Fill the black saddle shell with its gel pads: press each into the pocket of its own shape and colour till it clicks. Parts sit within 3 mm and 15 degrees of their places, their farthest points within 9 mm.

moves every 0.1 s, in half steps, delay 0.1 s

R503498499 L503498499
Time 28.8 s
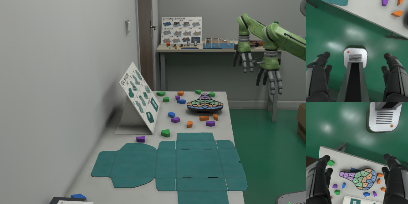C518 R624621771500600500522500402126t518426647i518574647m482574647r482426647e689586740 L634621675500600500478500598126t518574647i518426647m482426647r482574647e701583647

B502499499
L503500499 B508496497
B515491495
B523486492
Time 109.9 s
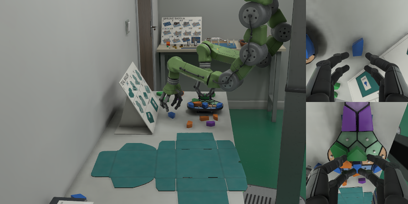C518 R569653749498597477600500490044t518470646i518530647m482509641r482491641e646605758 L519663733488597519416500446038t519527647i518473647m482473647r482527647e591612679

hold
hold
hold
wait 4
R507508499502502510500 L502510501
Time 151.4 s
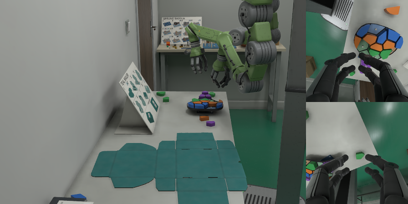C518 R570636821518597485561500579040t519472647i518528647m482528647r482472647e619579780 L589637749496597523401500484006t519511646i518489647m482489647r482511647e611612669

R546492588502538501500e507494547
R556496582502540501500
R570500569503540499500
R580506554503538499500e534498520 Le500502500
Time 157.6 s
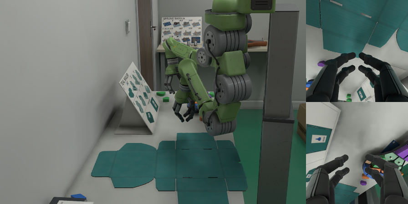C518 R531647755510598480590499543041t519472647i518528647m482528647r482472647e568588704 L532647656494597522403500474008t519512646i518488647m482488647r482512647e563623579

R568494563516530499500 L414498452500490500500i500488500
R576498570516532499500 L408498443500490500500
R575498571516532499500 L410500434499490502500
R574502571516532499500 L413500429499490502500
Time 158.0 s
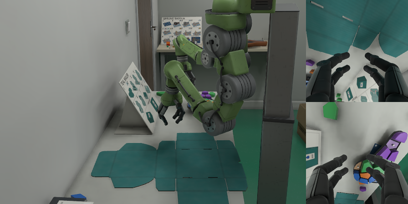C518 R544647768506599489597496522046t519469647i518531647m482531647r482469647e574590706 L515647647494597522405501468037t519527646i518474647m482474647r482526647e561622580

R575502571516532499500 L417502427499490502500
R575506569516532499500 L420502424499488502500
R575508569517532498500 L421502422499488502500
R575512569517532498500 L423502419499490502500
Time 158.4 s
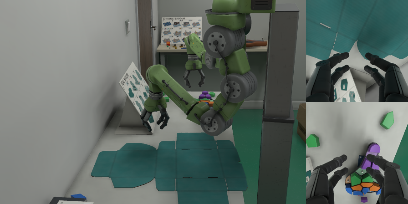C518 R559648784505600498600495498046t519469647i518531647m482531647r482469647e579593712 L497648632492597521408501461038t519527646i518473647m482473647r482527647e559621579

R574516571518532500500 L424504417499490502500
R572522570518532500500 L427506416499490502500
R567524562516534499500 L429506415499490502500
R543516539512552502500 L430506413499490502500
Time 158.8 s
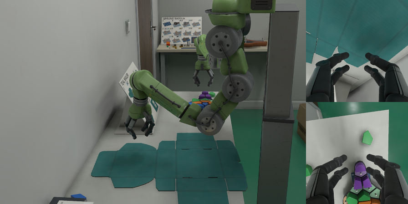C518 R574651799506600508597497475047t519469647i518531647m482531647r482469647e583595718 L481648616490597521411501454038t519527646i518473647m482473647r482527647e554620580

R516504513511572506500 L430506413499490502500
R501498498511592510500 L431508412497488501500
R498498495510606512500 L432510410497488501500
R499498497509612514500 L435510409499490502500
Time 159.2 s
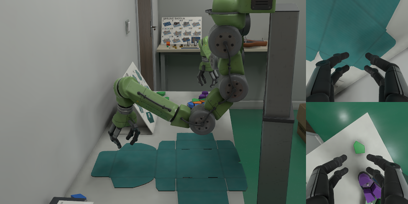C518 R580654805507599512573503432047t519469647i518531647m482531647r482469647e585598721 L467650598489597520415501448038t519527646i518473647m482473647r482527647e544619578

R500498500509612514500 L437510410499490502500
R501498498508612515500 L438510411499490502500
R501498498508612515500 L439512409499490502500
R501498498509612514500 L441514406499490502500
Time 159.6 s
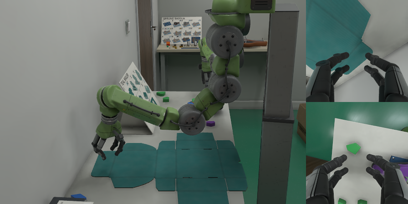C518 R580654805507599512501512401047t519469647i518531647m482531647r482469647e585601721 L453653579487597519419501442038t519527646i518473647m482473647r482527647e534617573

R502498496507612513500 L443516407499488502500
R502498496507614513500 L444516405499488502500
R501498498509612514500 L446518406497490501500
R501498498509612514500 L450524406497490501500
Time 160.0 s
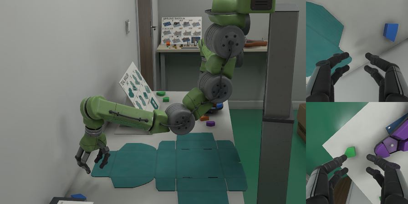C518 R580654804507599512428513432047t519469647i518531647m482531647r482469647e585603721 L441656560486597519423501436038t519527646i518473647m482473647r482527647e523613566

R501498498508610515500 L455528409499490502500
R501498498507600513500 L466528423499490502500
R505502503508588511500 L477522440499492502500
R528520524510564507500 L490514468499494502500
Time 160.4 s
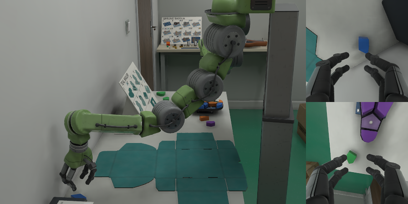C518 R580654804507599512400507503047t519469647i518531647m482531647r482469647e585605722 L431661541485597517428501431038t519527646i518473647m482473647r482527647e513606557

R550538547514542503500
R550544547515532501500
R537542533513526500500
R518526517509514500500
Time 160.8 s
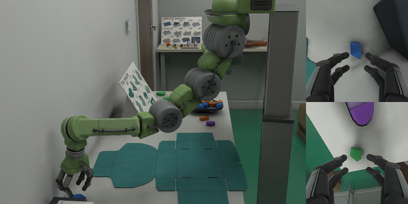C518 R587660812509598517408502540047t519469647i518531647m482531647r482469647e587606724 L430663537484597517429501429038t519527646i518473647m482473647r482527647e512605555

R505508503504504500500
hold
R502498496
hold
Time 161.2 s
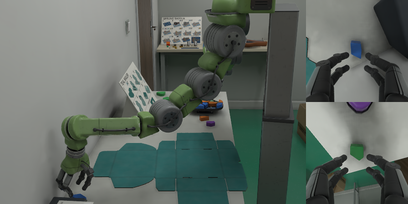C518 R589664814510597520411500546047t519469647i518531647m482531647r482469647e588607724 L430663538484597516429500429038t519527646i518473647m482473647r482527647e512605555

hold
hold
hold
hold
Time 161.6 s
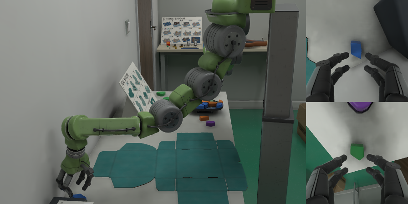C518 R589663814510597520411500545047t519469647i518531647m482531647r482469647e588607724 L430663538484597516429500429038t519527646i518473647m482473647r482527647e512605555

L501500498
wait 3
R500508500500502500500 L502510501
R500518500 L503520504
R500526500 L504526502
R503526499t500503500i500497500m500497500r500503500 L504526502t500498500i500503500m500503500r500497500
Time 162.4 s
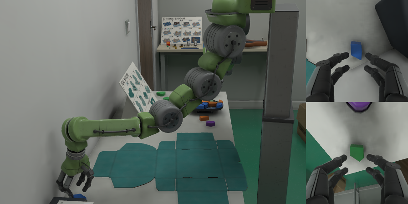C518 R589665814510597520411500546047t519469647i518531647m482531647r482469647e588607725 L430666538484597516430500429038t519527646i518473647m482473647r482527647e512606556

R503520499t500509500i500492500m500492500r500508500 L503520499t500492500i500508500m500508500r500491500
R503510499t500512500i500488500m500488500r500512500 L501512498499500502500t500489500i500512500m500512500r500488500
Rt500504499i500494499m500494499r500506499 Lt500499500i500502499m500502499r500497499
Rt500507497i500488496m500490497r500510497 Lt500496498i500509497m500507497r500493497
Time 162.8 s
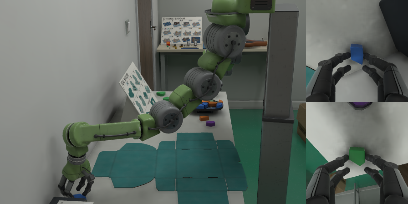C518 R589670814510597520411500546035t519475647i518526647m482525647r482475647e588607725 L430670538484597516429500429027t519521647i518478647m482479647r482520647e512606556

Rt500512495i500480493m500485494r500515494 L503502499t500491496i500516494m500512495r500488494
Rt500514495i500480493m500485494r500515494 Lt500487495i500520493m500517494r500483493
Rt500516495i500479493m500488496r500512496 Lm500512495r500488495
R501498498m500495498r500505498 Lt500485495i500520493m500508497r500492497
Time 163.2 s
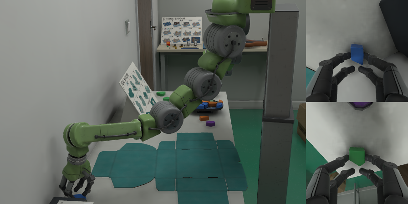C518 R589670814510597520411500546033t519475646i518525646m482510642r482490642e588607725 L430670538483597516429500429025t519521646i518480646m482491642r482508642e512607556

R501494498m500498500r500502500 L503494499
R501486498 L501486498
R500470500500492500500 L501470498
R500456500500482500500 L501456498
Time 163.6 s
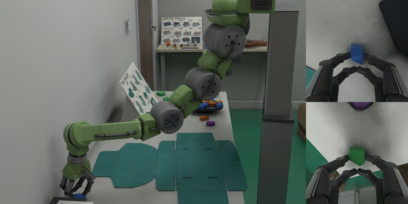C518 R589669814510597520411500546033t519476646i518525646m482507641r482493641e588607724 L430669538483597516429500429025t519520646i518479646m482493642r482506641e512607556

R499444502500472500500 L501446498
R498444499500466500500 L503446499
R497452501500462500500 L503454499
R498466499500462500500 L501466498
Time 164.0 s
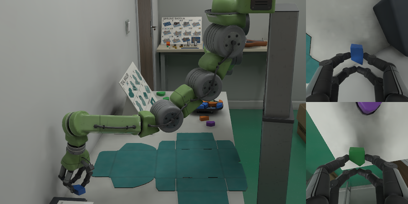C518 R588659815507597522404500529033t519476646i518525646m482507641r482493641e588606724 L430659538483597516430499429025t519520646i518479646m482493642r482506641e512605556

R498482499500476500500 L500482500
R498492499500490500500
L503500499
hold
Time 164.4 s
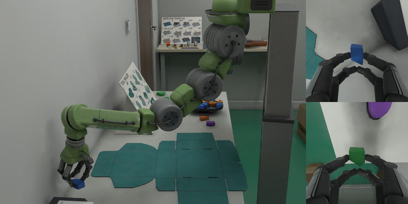C518 R588655815503597523401500512033t519476646i518525646m482507641r482493641e589605724 L430655538483597516429500429025t519520646i518479646m482493642r482506641e512604556

R502496496
R497488480500488500500
R490478459500476500500 L501498498
R484474433500468500500
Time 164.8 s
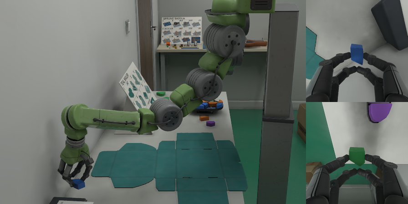C518 R587653812502597523400500506033t519476646i518525646m482507641r482493641e589606723 L430655538483597516429500429025t519520646i518479646m482493642r482506641e512604556

R480472413500464500500
R477478402497462501500
R478484400497462501500e499514420 Le498502499
R476492399497462501500
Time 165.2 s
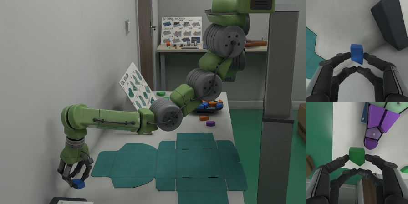C518 R582648794496597523402500480033t519476646i518525646m482507641r482493641e589611710 L430655538483597516429500429025t519520646i518479646m482493642r482506641e512604556

R476498399498464499500
R478508400498462499500
R480518406497462501500
R482526423497466501500
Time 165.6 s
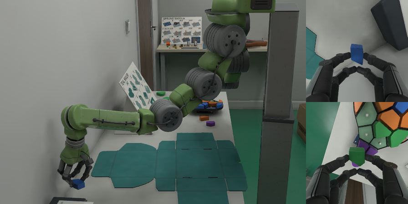C518 R577648774490597521411501455033t519476646i518525646m482507641r482493641e589614691 L430655538484597516429500429025t519520646i518479646m482493642r482506641e512604556

R489530444499470502500
R494520472499482502500
R500508491
hold
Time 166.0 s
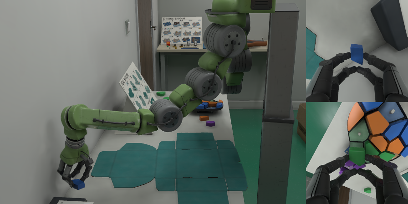C518 R574653764486597519420500440033t519476646i518525646m482507641r482493641e590617680 L430655538483597516429500429025t519520646i518479646m482493642r482506641e512604556

R502500501498500499500
hold
hold
hold
